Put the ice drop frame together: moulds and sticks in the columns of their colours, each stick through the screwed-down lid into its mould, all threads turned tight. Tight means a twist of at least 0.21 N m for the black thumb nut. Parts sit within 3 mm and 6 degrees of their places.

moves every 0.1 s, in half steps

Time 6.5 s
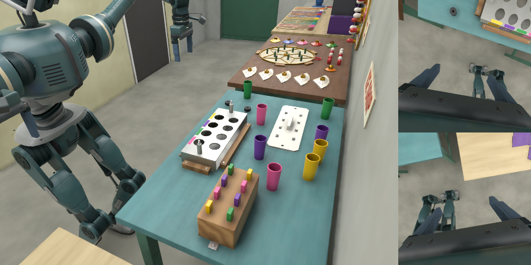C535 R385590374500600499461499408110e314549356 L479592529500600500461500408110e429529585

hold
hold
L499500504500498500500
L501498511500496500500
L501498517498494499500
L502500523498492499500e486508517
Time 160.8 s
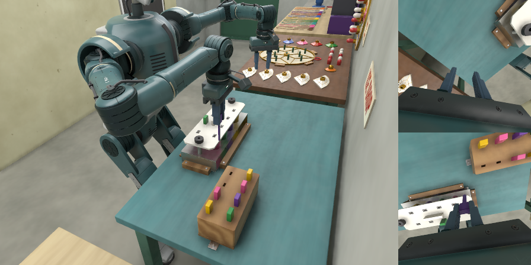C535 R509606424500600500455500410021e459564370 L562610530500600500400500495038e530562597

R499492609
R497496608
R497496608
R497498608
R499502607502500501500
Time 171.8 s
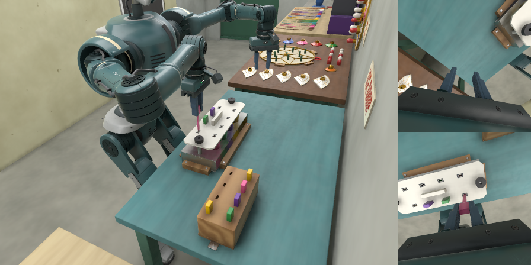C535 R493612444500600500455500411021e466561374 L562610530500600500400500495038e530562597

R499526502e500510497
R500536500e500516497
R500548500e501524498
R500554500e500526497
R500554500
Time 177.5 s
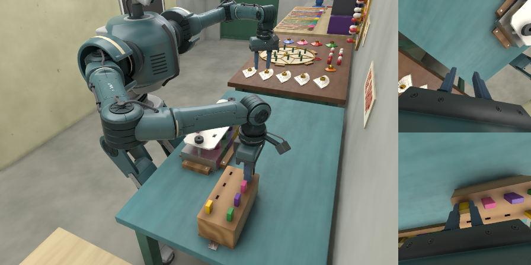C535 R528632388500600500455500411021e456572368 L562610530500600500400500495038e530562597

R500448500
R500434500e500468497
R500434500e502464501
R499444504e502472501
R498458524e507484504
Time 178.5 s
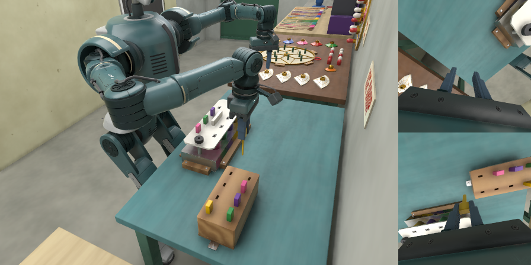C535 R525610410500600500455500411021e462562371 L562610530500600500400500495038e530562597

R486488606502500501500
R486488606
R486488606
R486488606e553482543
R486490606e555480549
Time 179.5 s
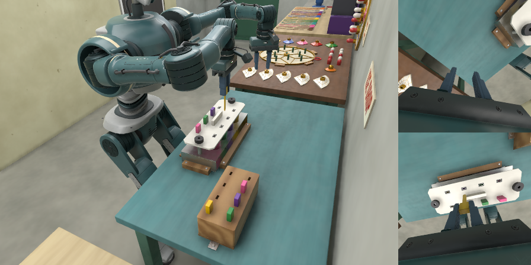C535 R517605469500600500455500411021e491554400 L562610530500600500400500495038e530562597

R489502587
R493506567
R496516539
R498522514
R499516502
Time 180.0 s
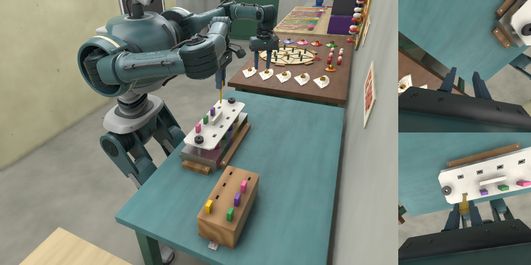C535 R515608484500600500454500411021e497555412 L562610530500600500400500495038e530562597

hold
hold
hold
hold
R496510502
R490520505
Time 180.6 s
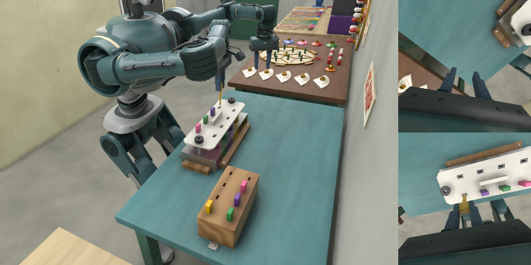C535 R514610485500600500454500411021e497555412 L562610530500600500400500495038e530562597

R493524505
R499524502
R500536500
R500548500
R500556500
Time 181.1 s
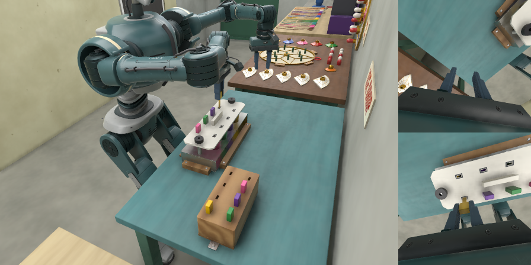C535 R514620485500600500454500411021e498560412 L562610530500600500400500495038e530562597

R500556500
R500544500
R500528500
R500514500
hold
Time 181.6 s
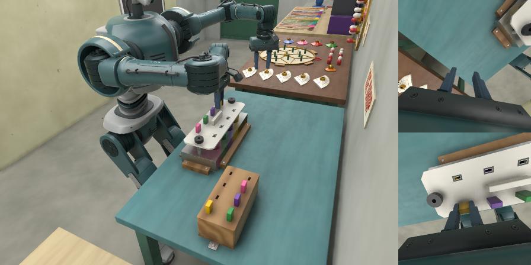C535 R514629485500600500454500411021e498565413 L562610530500600500400500495038e530562597

R500502500
hold
R500502500500500500515
hold
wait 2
R500496500
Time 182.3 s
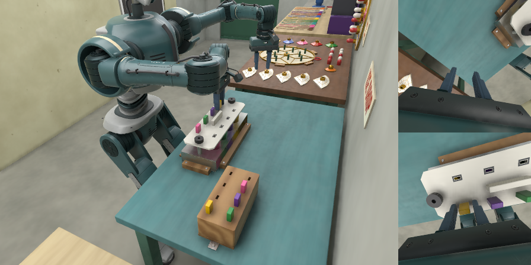C535 R514629485500600500454500411036e498566413 L562610530500600500400500495038e530562597

R500482500
R501466498
R499462492
R498464480
R495476451
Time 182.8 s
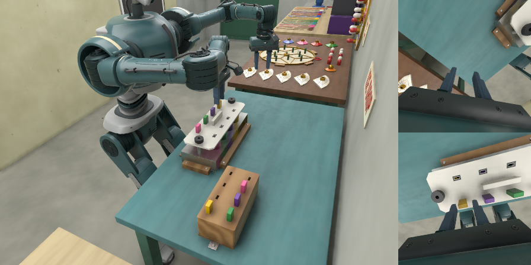C535 R514621483500600500454500411036e497562410 L562610530500600500400500495038e530562597

R491486424
R488490406
R486494399
R486496399500498500500
R486498396
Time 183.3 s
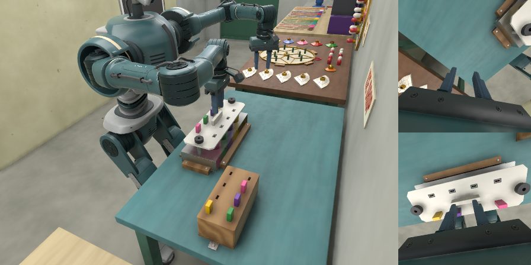C535 R511619458500600500455500411036e483561388 L562610530500600500400500495038e530562597

R487498395
R489498396e418500436
R487500397e416498444
R487500395e412502449
R487500397e416502460
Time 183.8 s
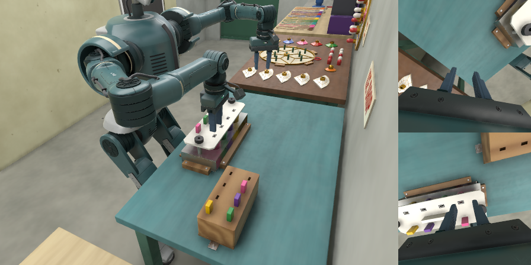C535 R507618429500600501455501411036e460562370 L562610530500600500400500495038e530562597

R487500395
R489502396
R489500396
R487502395
R487502397498500499500
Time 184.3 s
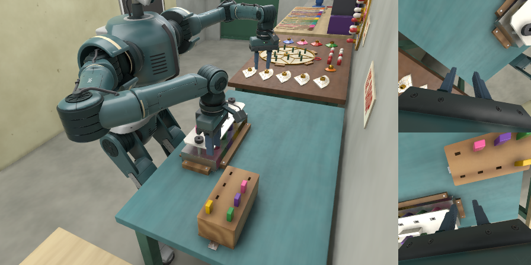C535 R503618400500600501455501411036e438564363 L562610530500600500400500495038e530562597

R489504396
R487506395
R487508395
R487508397497500500500
R489508412e476498501
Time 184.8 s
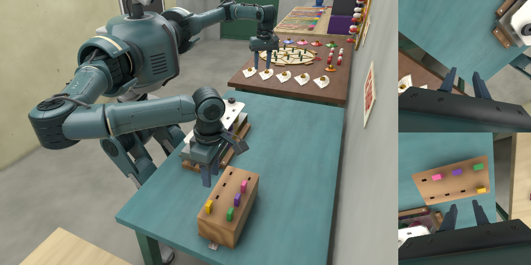C535 R500620371500600501455501411036e426566362 L562610530500600500400500495038e530562597

R492512433e492496501
R497518458
R500520482
R498512496
R500504500
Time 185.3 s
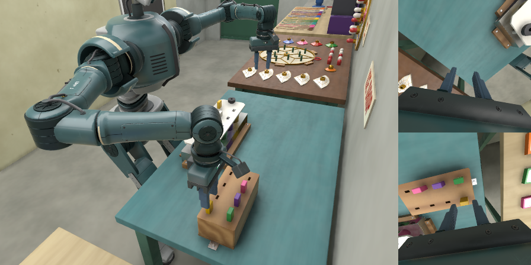C535 R498624361500600500455500411036e424566362 L562610530500600500400500495038e530562597

hold
hold
R500500500
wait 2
R499520502
R497542503
R497546503
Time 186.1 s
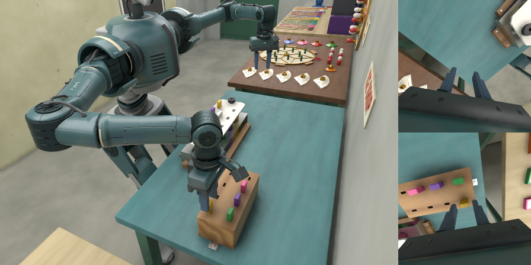C535 R498629361500600500455500411036e424568362 L562610530500600500400500495038e530562597

R499536502
R500522500
R500508500
hold
hold
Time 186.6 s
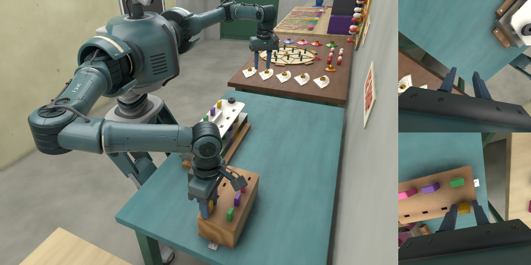C535 R498634361500600500455500411036e424569362 L562610530500600500400500495038e530562597

R500498500500500500482
hold
R500500500
hold
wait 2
R500494500500500500496
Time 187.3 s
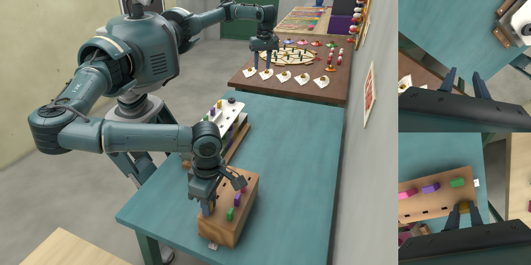C535 R498634361500600500455500411021e424569362 L562610530500600500400500495038e530562597

R500480500
R500460500
R500438500
R501430498
R500438500
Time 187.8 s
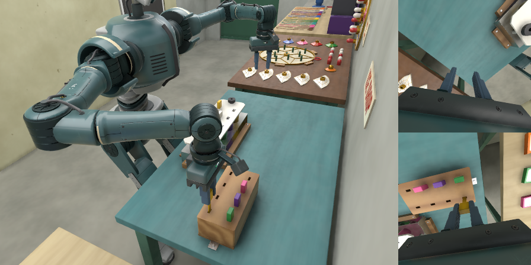C535 R498621361500600500455500411021e424566362 L562610530500600500400500495038e530562597

R505452512
R510468535
R516478561
R522482585e533482502
R525484600e543482502
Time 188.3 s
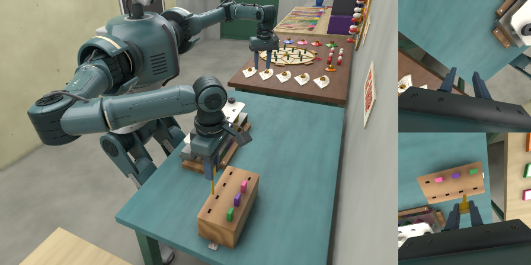C535 R502612374500600500455500411021e428563362 L562610530500600500400500495038e530563597

R527484604
R527488604
R528490603
R528488603
R527488601e570480520
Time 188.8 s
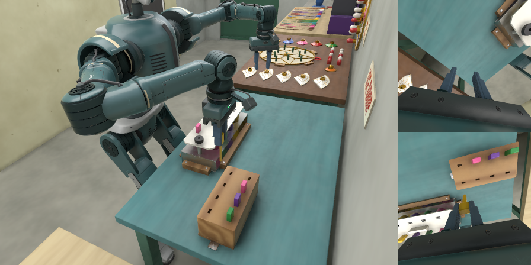C535 R509609402500600499455499411021e445560365 L562610530500600500400500495038e530562597

R527490604503500500500
R527490604
R528492603
R528492603
R527494604e580482555
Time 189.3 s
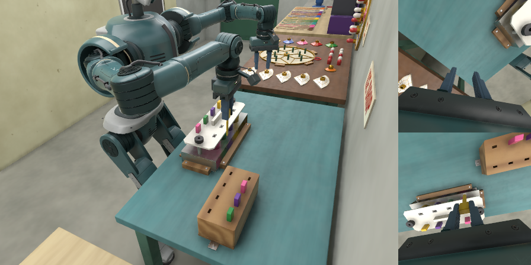C535 R517606431500600500455500411021e467556375 L562610530500600500400500495038e530562597

R527494604
R528494603
R528494603
R527496601
R528498600
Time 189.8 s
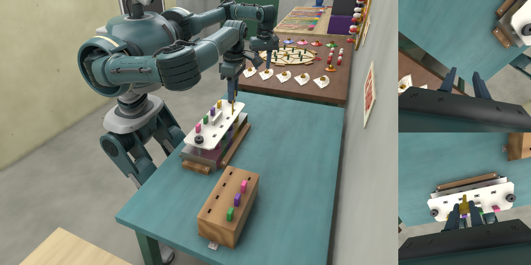C535 R524605460500600500455500411021e487552395 L562610530500600500400500495038e531562597

R524500592
R519504576
R513510550
R506520524
R502520507
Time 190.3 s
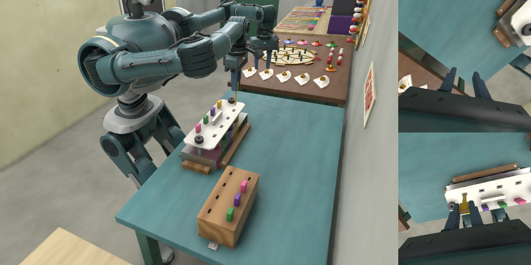C535 R529607477500600500455500411021e496553410 L562610530500600500400500495038e530562597

hold
hold
hold
hold
hold
R496512502
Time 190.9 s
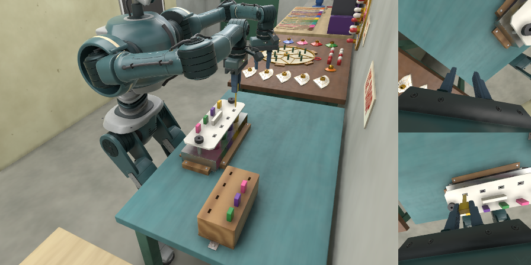C535 R529608477500600500455500411021e496554410 L562610530500600500400500495038e530562597

R492524504e502504501
R492528504
R496524502
R500536500
R500548500
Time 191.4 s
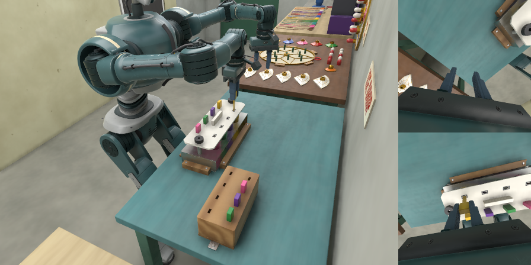C535 R527618478500600500455500411021e496557410 L562610530500600500400500495038e530562597

R500554500
R500554500
R500546500
R500530500
R500514500
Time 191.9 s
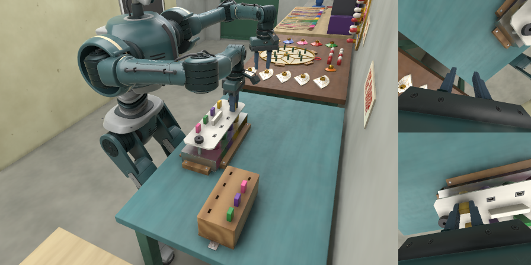C535 R527629478500600500455500411021e497563410 L562610530500600500400500495038e530562597

hold
hold
R500500500
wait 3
R500500500500500500515
hold
hold
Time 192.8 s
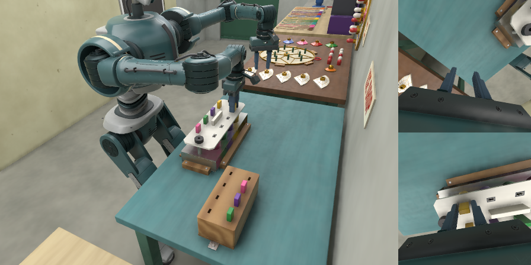C535 R527629478500600500455500411035e497563410 L562610530500600500400500495038e530562597

hold
R500494500
R500478500
R501466496
R501462490
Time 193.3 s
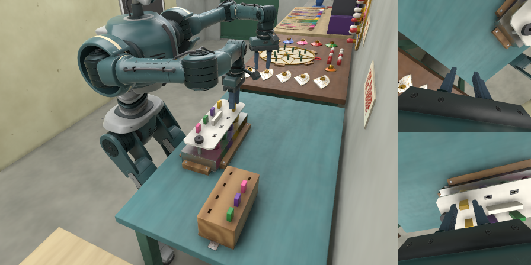C535 R528624477500600500455500411036e497561410 L562610530500600500400500495038e530562597

R499466473
R497474442
R496484418
R495488404
R495490398
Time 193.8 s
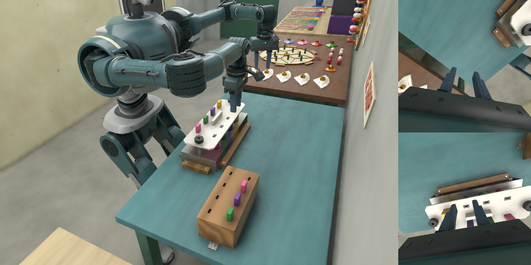C535 R527618458500600500455500411036e489558396 L562610530500600500400500495038e530562597

R494492395
R494494395
R496496397
R494496395
R494498395e438496455
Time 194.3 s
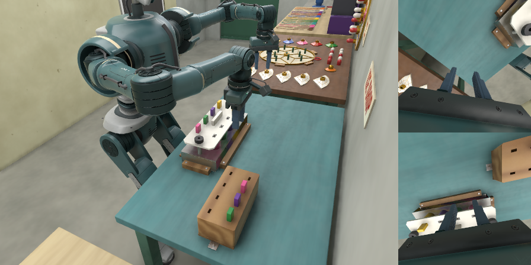C535 R525616429500600501455501411036e472559378 L562610530500600500400500495038e530562597

R494498395
R496500397
R496502394
R494504395
R494504395
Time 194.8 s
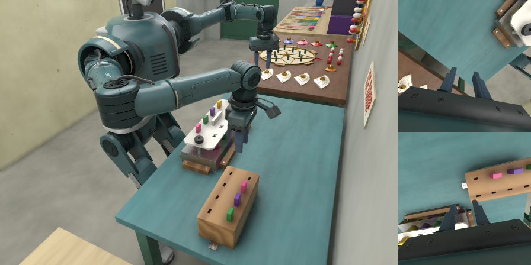C535 R523617400500600501455501411036e457560369 L562610530500600500400500495038e530562597

R496508397
R496514402
R496520415
R496524436
R497526466e494504498
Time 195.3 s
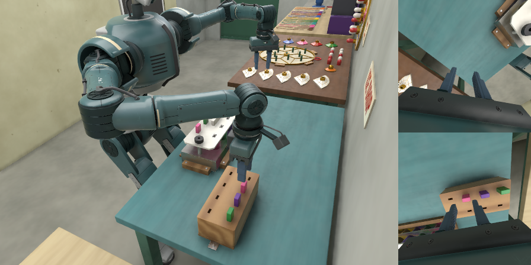C535 R522622377500600501455501411036e449564366 L562610530500600500400500495038e530562597

R501524490
R501512498
R500504500
hold
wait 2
R499520502
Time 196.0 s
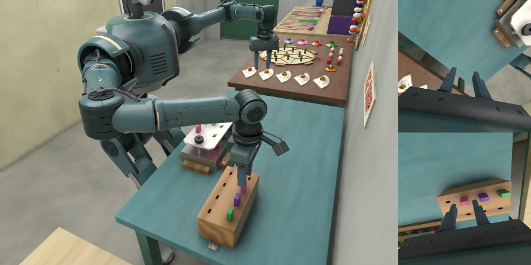C535 R522624377500600501455500411036e449564366 L562610530500600500400500495038e530562597

R497540503
R497546503
R500538500
R500522500
hold
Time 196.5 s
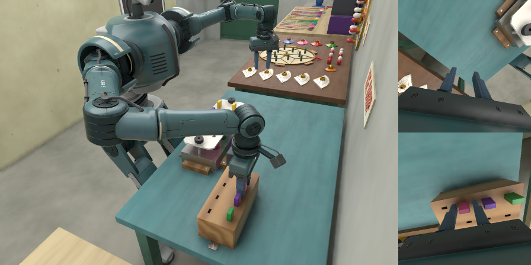C535 R522634377500600501455500411036e449568366 L562610530500600500400500495038e530562597

hold
R500500500500500500482
hold
hold
hold
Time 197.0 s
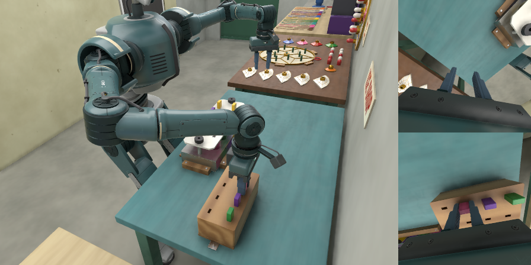C535 R522634377500600501455500411022e449568366 L562610530500600500400500495038e530562597

R500498500
R500486500
R500470500500500500496
R500450500
R500434500
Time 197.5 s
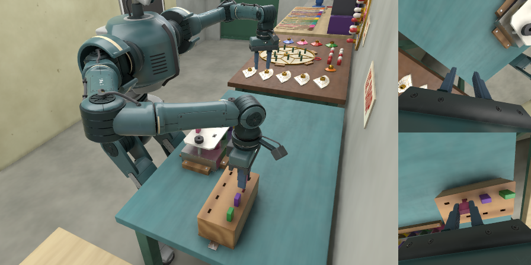C535 R522625377500600501455500411021e449566366 L562610530500600500400500495038e530562597

R501432498
R499442504
R495454525
R488464548e499478502
R482472574
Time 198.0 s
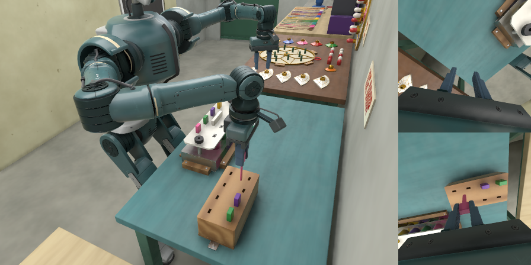C535 R520612385500600500455500411021e448560366 L562610530500600500400500495038e530562597

R476472593
R475476600
R474478604
R474482604
R474484601e535480517
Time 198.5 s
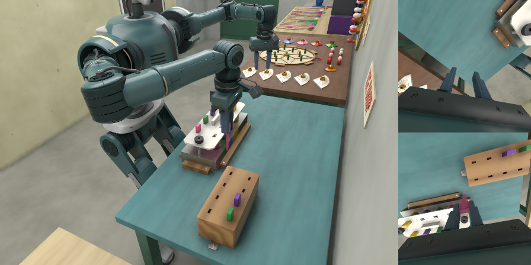C535 R513606412500600500455500411021e452556368 L562610530500600500400500495038e530562597

R474486601e540476521
R474490599
R477498586
R484506565
R492516538
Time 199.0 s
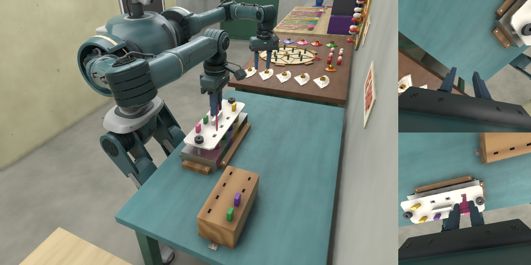C535 R508605435500600500455500411021e463552374 L562610530500600500400500495038e530562597

R496522515
R500516503
hold
R500500500
hold
hold
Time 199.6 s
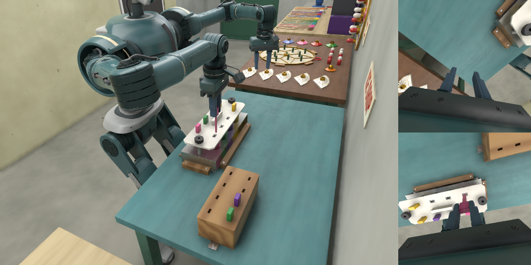C535 R507608436500600500455500411021e465553374 L562610530500600500400500495038e530562597

hold
R496512502
R490524505
R492528504
R497526500
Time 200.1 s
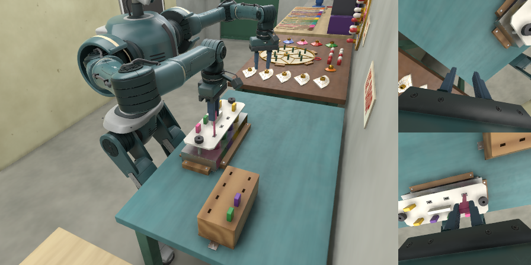C535 R506613436500600500455500411021e465555374 L562610530500600500400500495038e530562597

R500536500
R500550500e506516502
R500556500e504522498
R502554501e507526501
R500544500
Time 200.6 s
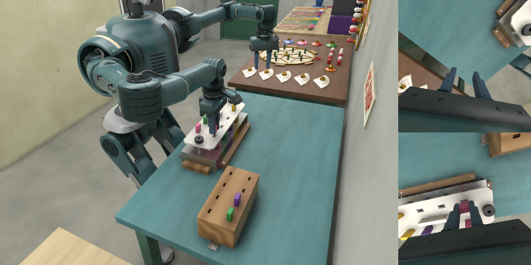C535 R506627436500600500455500411021e466561374 L562610530500600500400500495038e530562597

R500528500
R500512500
R500506500
hold
hold
R500500500500500500500
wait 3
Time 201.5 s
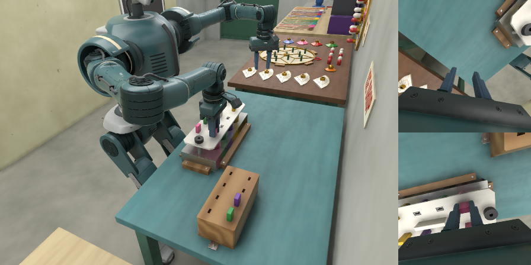C535 R506628436500600500455500411021e467562374 L562610530500600500400500495038e530562597

R500500500500500500515
hold
hold
hold
R500494500
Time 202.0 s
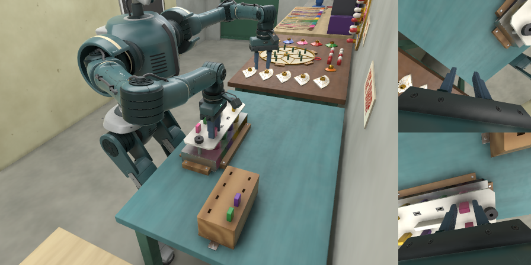C535 R506628436500600500455500411036e467562374 L562610530500600500400500495038e530562597

R501480498502500501500
R501466496
R503462487
R506468468
R510478435
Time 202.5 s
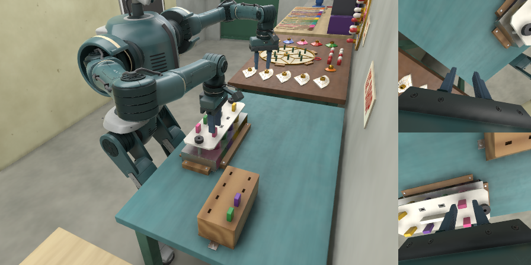C535 R507621433500600500455500411036e463559372 L562610530500600500400500495038e530562597

R514486409
R514492397
R515496392498500499500
R515498392e450500484
R517500391
